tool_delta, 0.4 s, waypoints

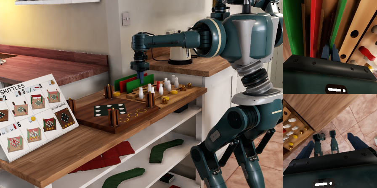R 462 246 1967, 0 100 0, 89 0 46, 110. L -26 508 1884, 0 100 0, 77 0 -64, 7. Base. Camera 1295, -1 30 95, 100 4 0

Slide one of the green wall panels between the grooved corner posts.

R500500500 L499501466500500500493
